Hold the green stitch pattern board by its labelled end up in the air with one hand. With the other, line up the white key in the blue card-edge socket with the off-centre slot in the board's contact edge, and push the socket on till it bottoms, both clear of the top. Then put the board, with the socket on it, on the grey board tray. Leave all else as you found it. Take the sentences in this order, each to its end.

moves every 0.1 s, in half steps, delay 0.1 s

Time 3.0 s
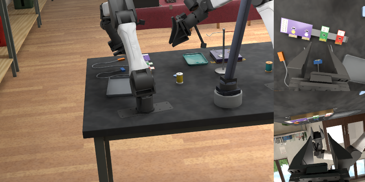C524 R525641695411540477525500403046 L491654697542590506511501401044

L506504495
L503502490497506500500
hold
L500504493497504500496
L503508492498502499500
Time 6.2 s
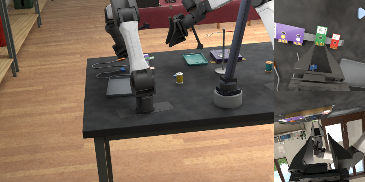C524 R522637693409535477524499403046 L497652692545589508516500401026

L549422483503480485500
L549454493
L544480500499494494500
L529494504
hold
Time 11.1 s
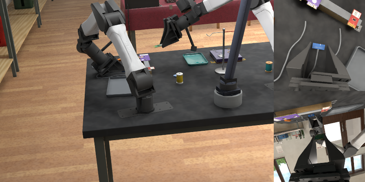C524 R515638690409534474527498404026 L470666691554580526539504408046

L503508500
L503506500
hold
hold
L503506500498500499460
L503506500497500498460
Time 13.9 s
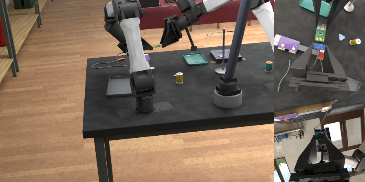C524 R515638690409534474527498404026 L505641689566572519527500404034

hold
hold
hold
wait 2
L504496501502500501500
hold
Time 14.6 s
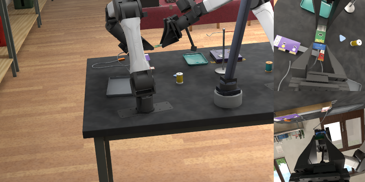C524 R515638690409534474527498404026 L505642690567572520528501404034

L507496500
R497502500 L512496501
L516496502
L516496502
L516496502
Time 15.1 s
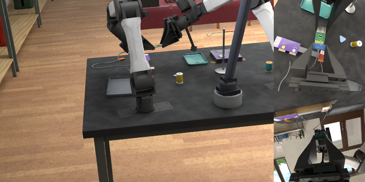C524 R515638691409534475526498404026 L507641690566573520528501404034

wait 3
L513496499
L512498501
L511500505
L511500508
L514498505
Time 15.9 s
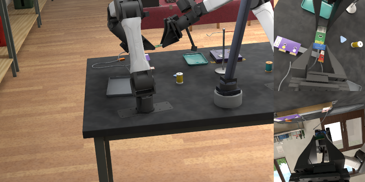C524 R516639691409534475526498403026 L507642691565573520529501404034

R495500494500498500500 L514492500
hold
hold
L513492499
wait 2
L514494500
L515494503
L514496505
L513498506
L517496504
L518492503
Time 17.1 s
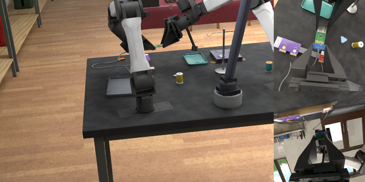C524 R516639691409535476525498403026 L507642691565573520529501404034

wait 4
L518494503
L517498504
L515500506
L518496503
L520492502
hold
L519492501
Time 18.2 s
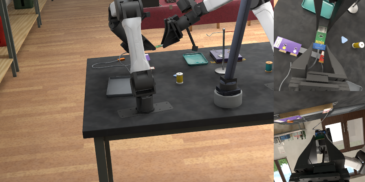C524 R516639692410535476525497403026 L508642691564574520529501404034

hold
hold
L520488499
L520484499
L518480498
L518478498
L518476498
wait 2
L520482499
hold
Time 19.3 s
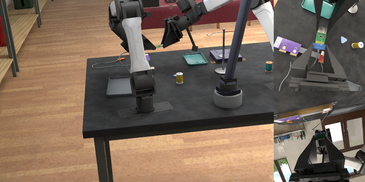C524 R516639691410535475525497403026 L508642691564574520529501404034

hold
R483488486504494505500 L530480502505508486500
R475482477506490509500 L544476504506514482500
R464476467506486512500 L558470502506516477500
R452468454508482516500 L572460499509516474500
R442460439511478520500 L586450497511518471500
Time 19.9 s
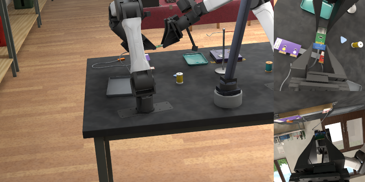C524 R516639691410535475526498403026 L509642692566573519526501404034

R435452426514474525500 L601442493512522466500
R424444414516470529500 L614434488512526462500
R416440401517466532500 L625426486512528459500
R417438402517466532500 L621424488
L620424487513528460500
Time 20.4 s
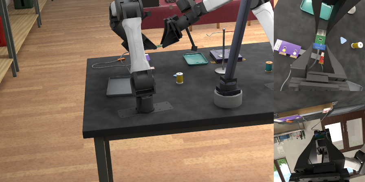C524 R515638690410534475526499404026 L510641692566572518525501403034

hold
hold
R419438403516464533500
R423440408514466532500 L616426489512526459500
R439450427511472525500 L593438493511520464500
R455462449509480519500 L571452497509516470500
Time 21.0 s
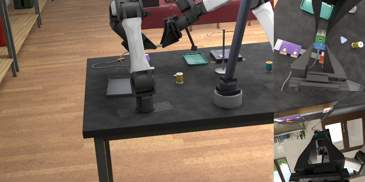C524 R515638691409535476526499403026 L510641692565574518525501403034

R473474469504486512500 L550468499505510476500
R490486486501492506500 L526482501503504482500
R508498506497500500500 L502496501501498488500
R520506517495504497500 L487504501499496492500
R512502511497502500500 L493498503
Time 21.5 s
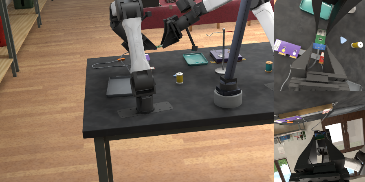C524 R517639692410536477524497403026 L508642692566573518526500403034

R501496498499498502500 L506492502501500491500
R498496499 L505490503503500492500
R499496502500498503500 L503492502
hold
hold
R498496499500498503524
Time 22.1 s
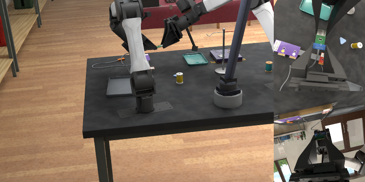C524 R516639692410536476524497403026 L509642692567572518526500403034

hold
hold
hold
R506496499 L497496500
R521492505500500500500 L473504496501500498500
R538486512 L452512485499498502500
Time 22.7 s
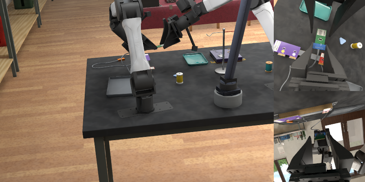C524 R517639692410535476525497403050 L508642692567572518526500403034

R548482515 L443512469498486503500
R550480513 L446512455499476504500
R541480507500500500500 L454514440498468506500
R534482504 L456514434499464509500
R520488502 L453514432499464509500
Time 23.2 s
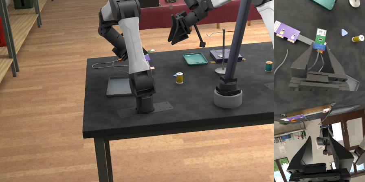C524 R527635695410536477524497403050 L495646681560575528543500410034

L449516430498462506500
L451518428498462506500
L452518426497462508500
L449518430497464508500
L447518433497464508500
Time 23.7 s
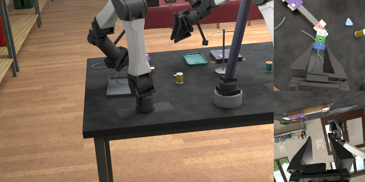C524 R529635696410536477524497403050 L482650664543579543569502428034

L448520431497462508500
L454520433499464509500
L464526447500472507500
L474534467499480504500
L486538485
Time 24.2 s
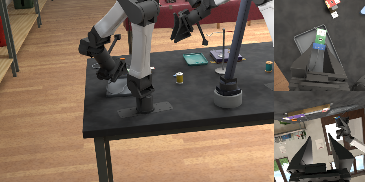C524 R529635696410536477524497403050 L471655649525582551586506449034

L496534495498496499500
L498524499
hold
hold
L501504498498496499500
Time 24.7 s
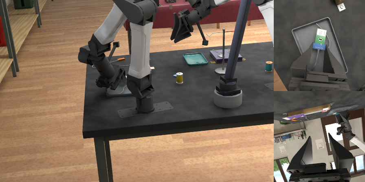C524 R529635696410536477524497403050 L470661647524582552587506451034

L500510497500486500500
L497516498500476500500
L496520499500472500500
L493522500500474500500
L496522499500484500500
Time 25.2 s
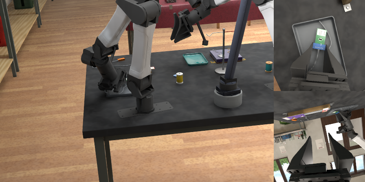C524 R529635696410536477524497403050 L469663647516582555593506464034

L502532494
L508534489
L514534483489498492500
hold
hold
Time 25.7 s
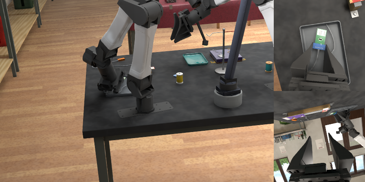C524 R529635696410536477524497403050 L467663650511579560594511469034

L514520488482500497500
L510506493479502502500
L509508491479500502500
L505510493483500503500
L503514495489500502500
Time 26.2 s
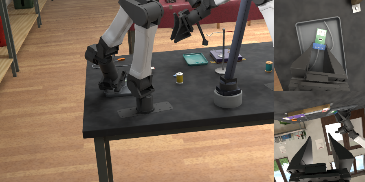C524 R529635696410536477524497403050 L468664649510585551594509467034

L505520493
L506522492
hold
hold
hold
L505516489494500498513
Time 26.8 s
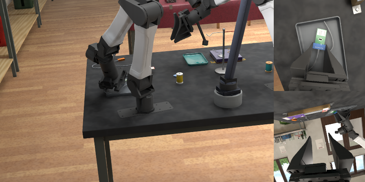C524 R529635696410536477524497403050 L468664650509585552594511466034

L503506492500500500500
L501482496
L497452498500500500500
L492424494
L492410487
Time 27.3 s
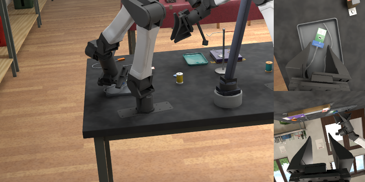C524 R529635696410536477524497403050 L468656649509585552593511466047

L497414480
L501432481
L502460487
hold
hold
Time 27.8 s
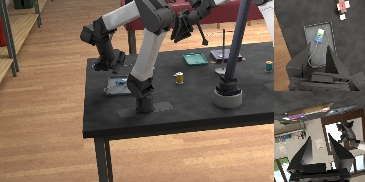C524 R529635696410536477524497403050 L467643646509585552594511466047

hold
hold
hold
hold
hold
